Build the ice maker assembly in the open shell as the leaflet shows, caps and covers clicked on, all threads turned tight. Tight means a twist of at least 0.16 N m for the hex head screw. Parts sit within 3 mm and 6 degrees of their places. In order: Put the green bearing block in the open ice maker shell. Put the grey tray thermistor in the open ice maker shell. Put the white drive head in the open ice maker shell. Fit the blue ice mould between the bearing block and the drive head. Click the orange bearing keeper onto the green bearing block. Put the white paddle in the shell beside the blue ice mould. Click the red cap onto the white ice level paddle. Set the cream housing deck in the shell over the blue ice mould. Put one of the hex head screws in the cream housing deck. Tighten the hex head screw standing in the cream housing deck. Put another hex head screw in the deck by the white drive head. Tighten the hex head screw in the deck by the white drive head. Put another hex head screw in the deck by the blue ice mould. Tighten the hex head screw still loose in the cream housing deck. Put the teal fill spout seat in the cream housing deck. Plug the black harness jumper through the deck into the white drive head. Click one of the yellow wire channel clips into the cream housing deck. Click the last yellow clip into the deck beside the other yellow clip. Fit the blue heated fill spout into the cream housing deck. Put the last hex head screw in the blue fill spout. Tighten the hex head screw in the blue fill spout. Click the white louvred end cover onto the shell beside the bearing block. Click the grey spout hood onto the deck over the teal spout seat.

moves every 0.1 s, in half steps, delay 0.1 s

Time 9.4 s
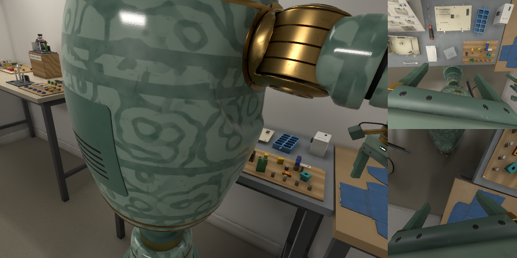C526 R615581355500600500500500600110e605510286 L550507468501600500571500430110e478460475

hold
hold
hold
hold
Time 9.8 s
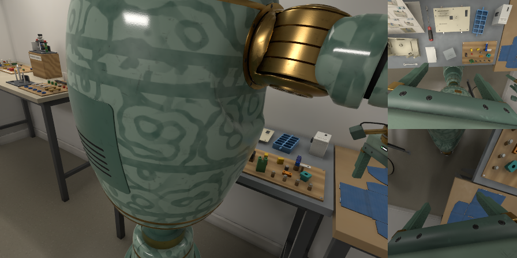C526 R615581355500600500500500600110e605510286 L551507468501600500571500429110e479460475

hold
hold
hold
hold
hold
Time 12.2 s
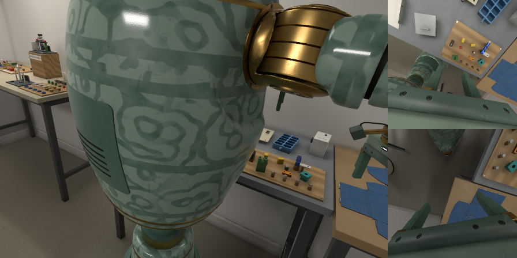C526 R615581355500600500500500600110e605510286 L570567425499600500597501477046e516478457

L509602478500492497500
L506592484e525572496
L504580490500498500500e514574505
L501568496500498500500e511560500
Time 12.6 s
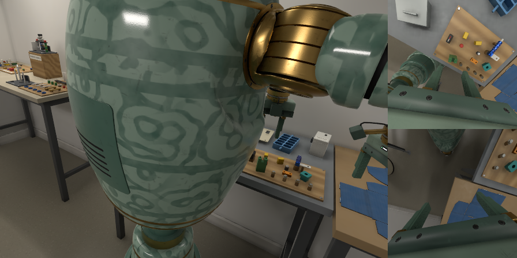C526 R615581355500600500500500600110e605510286 L572587421500600500598500481046e522493455

L500552497e506542500
L501536499500498497500e503536503
L499532499e499536507
L501524501e499528504
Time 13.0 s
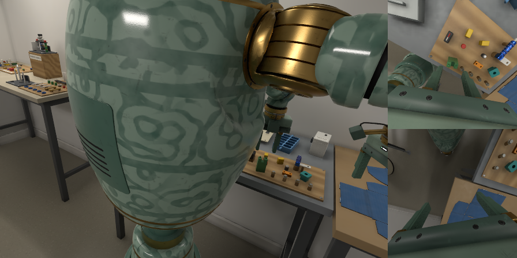C526 R615581355500600500500500600110e605510286 L572595420500600500598500482046e523501456

L500516500e500522503
hold
hold
hold
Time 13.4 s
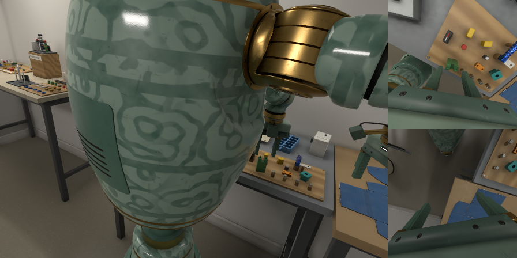C526 R615581355500600500500500600110e605510286 L572598421500600500598500482046e523504456

hold
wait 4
L497506500
L496516499501502501500
L496528499
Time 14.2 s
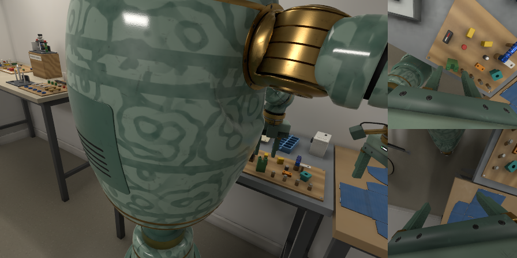C526 R615581355500600500500500600110e605510286 L572600421500600500598500482046e523505456

L499532499e500530497
L500526500e496534504
L499516501e495526506
L499508501e496514504
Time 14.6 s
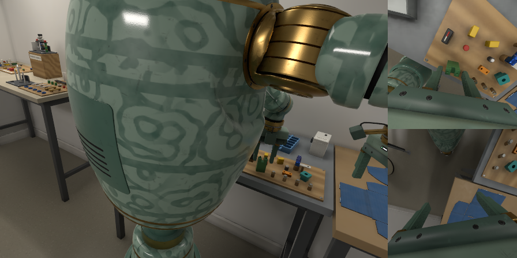C526 R615581355500600500500500600110e605510286 L572605421500600501598501481046e522511456

hold
hold
L500500500500500500460
L500500500500500500460
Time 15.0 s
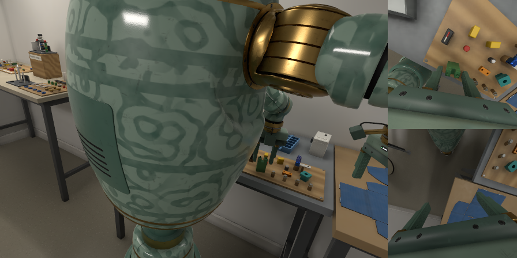C526 R615581355500600500500500600110e605510286 L572606421500600500598500481031e522512456

L499500499500500500469
hold
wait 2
L499486501
L496470504500498500500
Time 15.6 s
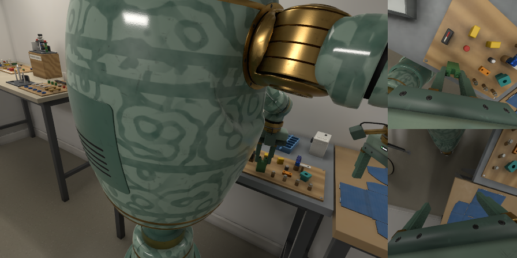C526 R615581355500600500500500600110e605510286 L572605421500600500598500481031e522511456

L484448515500496500500
L467434530500492500500
L447432552500486500500
L428438569500480500500
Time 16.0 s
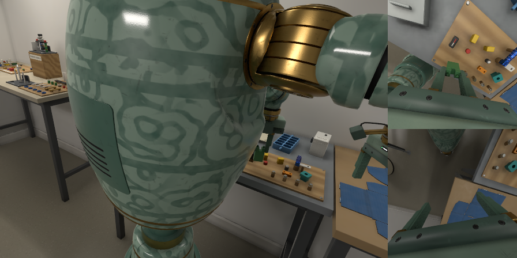C526 R615581355500600500500500600110e605510286 L566593426501600501599500487031e517500464

L414450581500478500500
L407462586500476503500
L406472587500474503500
L404478589500474503500
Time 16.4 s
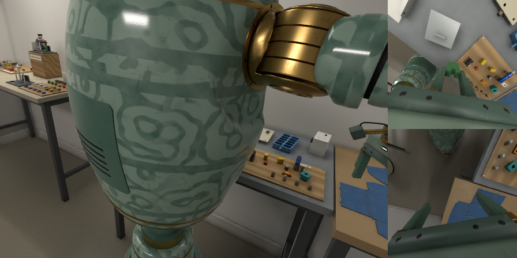C526 R615581355500600500500500600110e605510286 L547584443501600501600499504031e499489479

L404484589500476500500
L403488590500474500500
L403492590499474501500e376500540
L406494590500474503500e357532540
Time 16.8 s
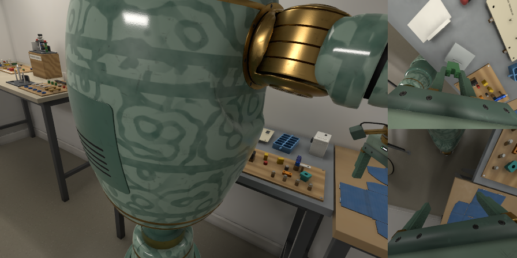C526 R615581355500600500500500600110e605510286 L528581462501600500598499522031e474486489

L406498590501474501500e347554530
L402502592501474501500e349556513
L402504592501474501500e358548497
L403506590501476501500e372540482
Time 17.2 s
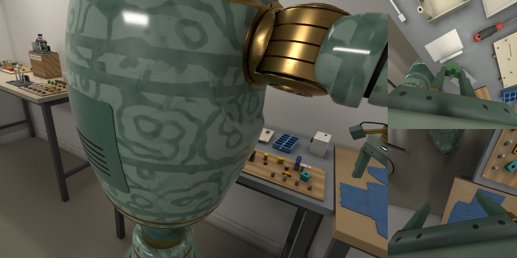C526 R615581355500600500500500600110e605510286 L508581480501600500592499539031e443497492

L406508590501476501500e389538473
L404508591500474500500e398538466
L402512592500474500500
L402514592501474501500
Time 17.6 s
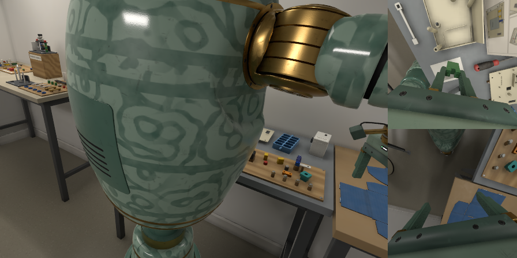C526 R615581355500600500500500600110e605510286 L486583501501600500582499557031e421504486

L404516591501474501500
L406518590501474501500
L407522589501476501500
L408522584501476501500
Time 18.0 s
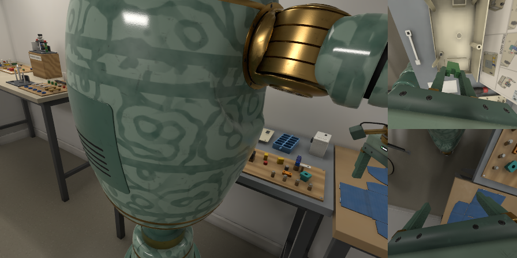C526 R615581355500600500500500600110e605510286 L467587519501600500571500570031e412507480

L415524580501478501500
L425526572500480500500
L434526562501484501500
L444526555501486501500
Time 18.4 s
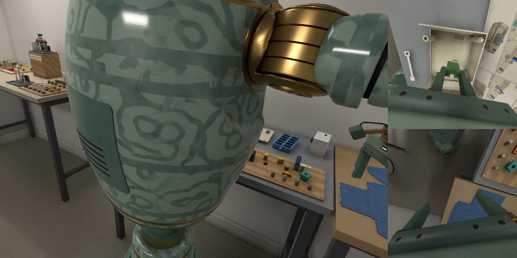C526 R615581355500600500500500600110e605510286 L453592532501600499562500579031e412508480

L454530544501488501500
L462532535501490501500
L475528524501494501500
L486520512501496499500
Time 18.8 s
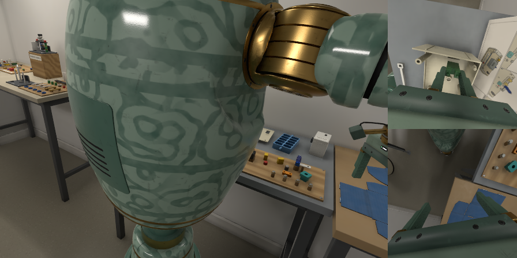C526 R615581355500600500500500600110e605510286 L445598539500600500556500583031e416510483

L496510504
hold
hold
hold
hold
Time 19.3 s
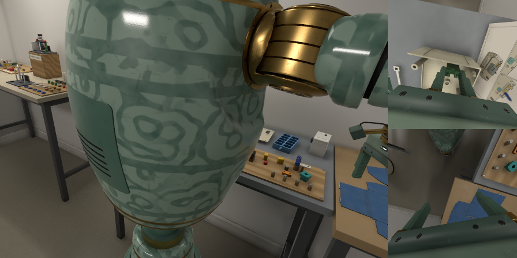C526 R615581355500600500500500600110e605510286 L445600540501600500556499583031e416510483

hold
L499500499
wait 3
L496502502500500506500
L493506505500500511500
L492508506501500514500
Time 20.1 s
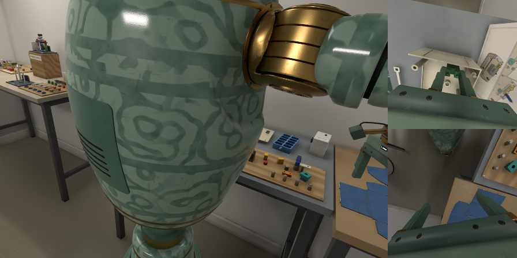C526 R615581355500600500500500600110e605510286 L444601541496600500556502583031e417510484

L492508506501500514500
L493510502
L497510500
hold
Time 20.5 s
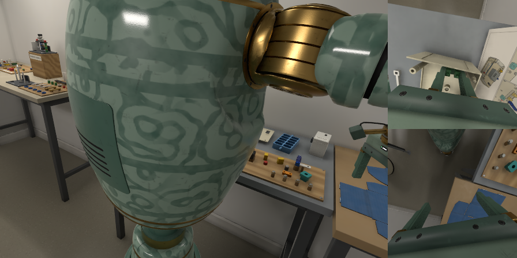C526 R615581355500600500500500600110e605510286 L443603541491600501555505583031e420511485

L501502501
L504502501
L507504501
L510504501
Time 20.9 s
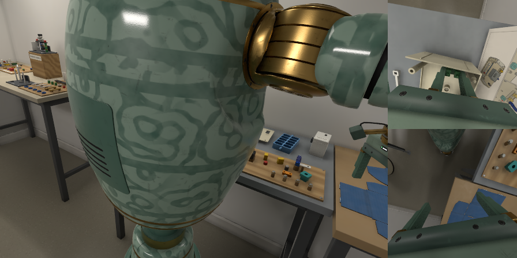C526 R615581355500600500500500600110e605510286 L444603541490600501555505583031e421511486

L510500501
L507498501500500497500
L503500500500500494500
L497502500500500492500
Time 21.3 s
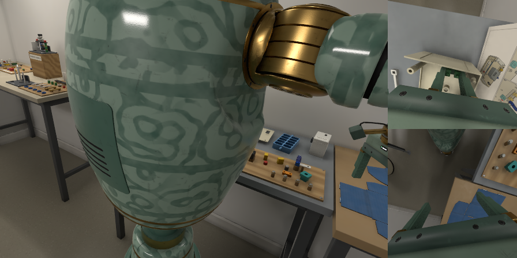C526 R615581355500600500500500600110e605510286 L444603542492600500556504583031e421511486

L493504499498500490500
L490504499500500492500
L489504498498500493500
hold
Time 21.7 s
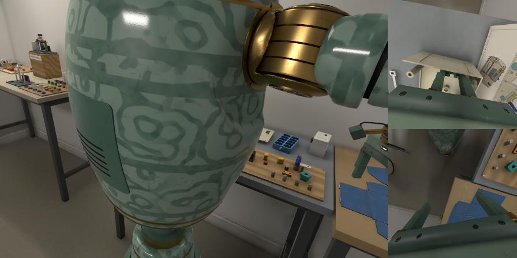C526 R615581355500600500500500600110e605510286 L443604541499600499556501583031e419512485

hold
hold
hold
R498490509500498500500 L497504500
R494480521500494500500 L497510500
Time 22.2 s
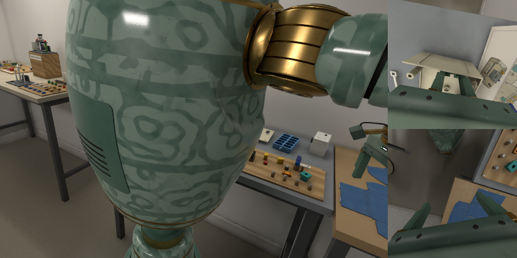C526 R615580356500600500499500600110e606510286 L443605541499600499556501583031e420512485

R486480550500486500500 L499514499
R479488579500478500460 L499512499500500500510
R474498604500472500460 L499506499500500500507
R471508620500468500460 L500500500
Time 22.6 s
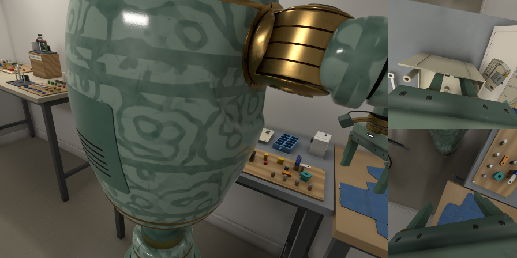C526 R611578371500600500486500599070e612513299 L442607541499600500556501583041e420513485

R467518627500466500460 L500486500
R467528627501466499470 L500470500
R469536624501466499500 L503444494500504500500
R469544621501466499500 L506424481500510500500
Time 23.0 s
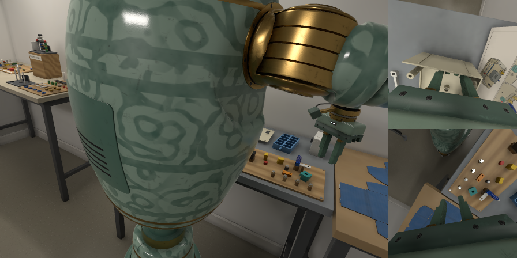C526 R605583397500600499462501593028e618520327 L443601541499600500557501582038e417511484

R470552612503468500500 L517414453500524500500
R473558600503472500500 L530418424499538499500
R479560581501478499500 L539430402499550499500
R484562564501482499500 L542442389499556499500
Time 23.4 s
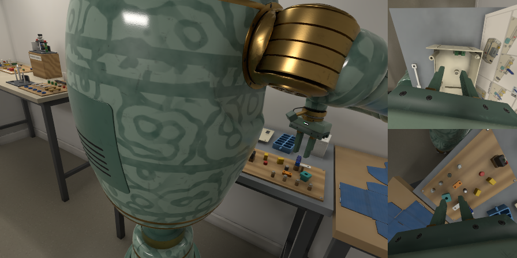C526 R599596420500600499443501582028e613529349 L449583525499600500578500562038e404508475

R489564544503488500500 L545456384497558500500e459508456
R494560527503492500500e480530528 L548466381497560500500e468512467
R499546513 L546476379497560500500
R502530504501498499500 L545484381499560499500
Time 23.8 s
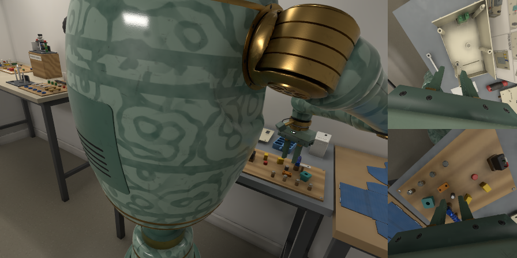C526 R598607425500600500439500579028e608535356 L459577501499600501597500525038e397510467

R500514500 L541494391499554499500
L537500404497548500500
L531508422497540500500
L522516441497530500500
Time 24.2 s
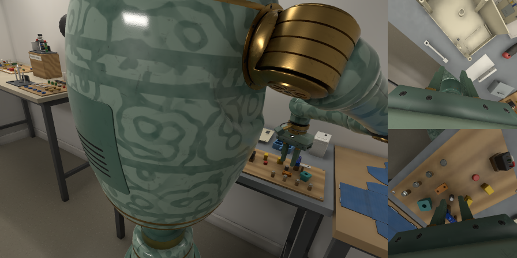C526 R598608426500600500438500579028e608536356 L466577483499600501600501493038e397509467

L513518463499518499500
L506516479499510499500
L502510491
hold
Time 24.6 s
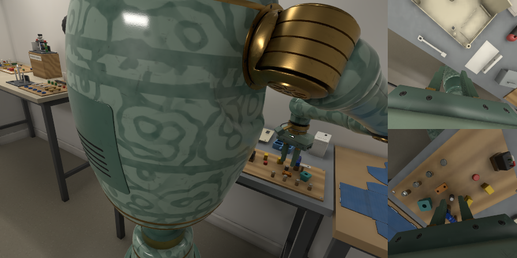C526 R598608425500600500438500579028e608536356 L467580479500600500599500487038e398509468

L500500500
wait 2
R501512499
R503524497
R503528497501498501500
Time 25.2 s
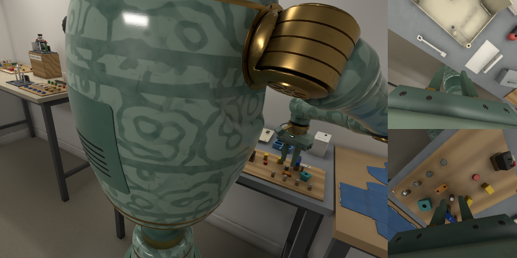C526 R598610425500600500439500579028e607538356 L467580479500600500599500487038e398509468

R501522499
hold
R500504500
hold
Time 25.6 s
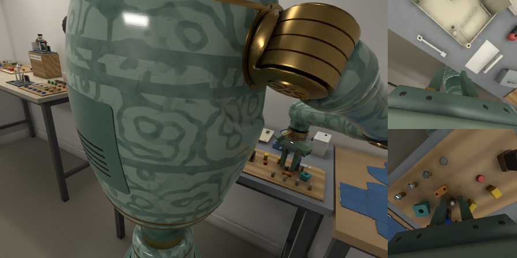C526 R598614425500600501438499578028e606539356 L467580479500600500599500487038e398509468

R499500499500500500471
hold
hold
hold
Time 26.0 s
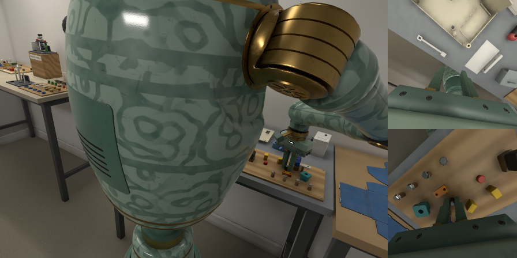C526 R598614425500600501438499578012e606540356 L467580479500600500599500487038e398509468

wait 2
R500486500
R499472501
R493448507
R482428513
R466412528
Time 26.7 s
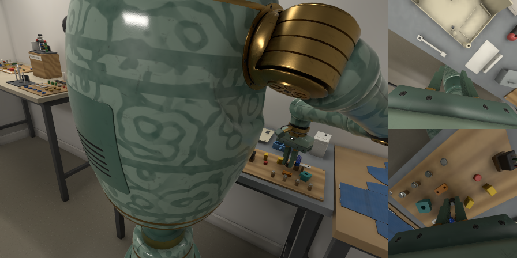C526 R596604427500600501438499578012e608535357 L467580479500600500599500487038e398509468

R448410544499498499500
R430420558
R420436565
R419456567500498500500
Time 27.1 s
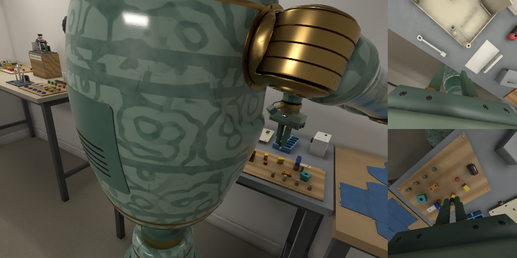C526 R583588438500600500437500578012e605526370 L467580479500600500599500487038e398509468

R425474561500496500500
R437494551
R451508539
R471516522
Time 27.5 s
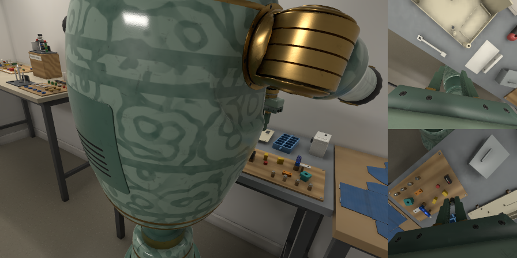C526 R571585448500600499436501577012e596525382 L467580479500600500599500487038e398509468

R488518510
R497512503
hold
hold
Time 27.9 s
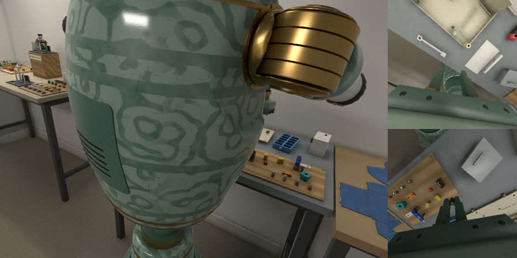C526 R568588450500600500436500577012e594526383 L467580479500600500599500487038e398509468

hold
R501500499500498500500
B501501503
B503504510
B507508522
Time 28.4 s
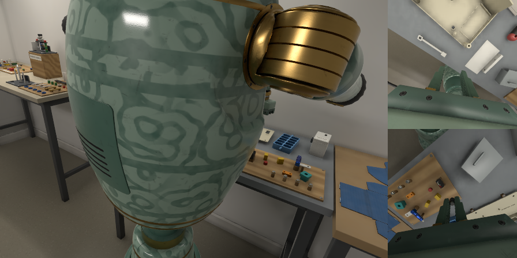C526 R567588451500600500434500575012e594526385 L466580479500600500599500488038e396509468

B511512534
B514517545
B517521555
R497498500 B519524564
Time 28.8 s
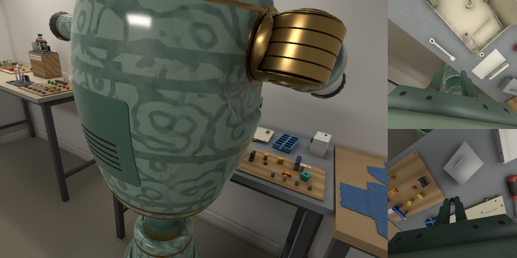C526 R555588469500600500426500567012e590526406 L452580484500600500600500500038e384509464

B521527571
B523529576
B524530580
B524531582
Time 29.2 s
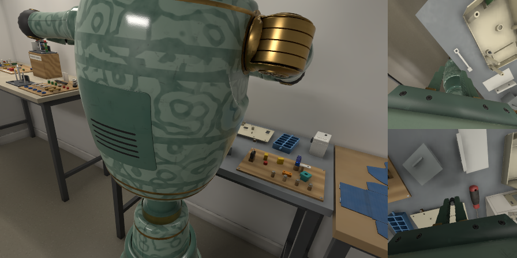C526 R529588495500600500413500549012e576526441 L424580488500600500598500522038e363509454

B524532582
B524531580
B523529576
B521526570
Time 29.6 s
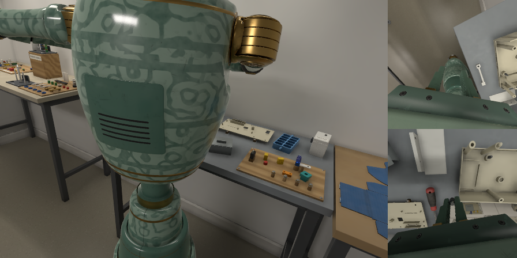C526 R495588517500600500404500528012e553526475 L395580485500600500590500544038e343509437

B519524563
B517521555
B514517546
B511513535
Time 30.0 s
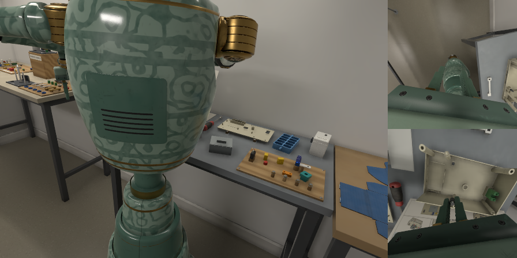C526 R468588527501600500401501511012e533526495 L375580479500600500582500558038e332509424

B507508523
B503504510
hold
hold
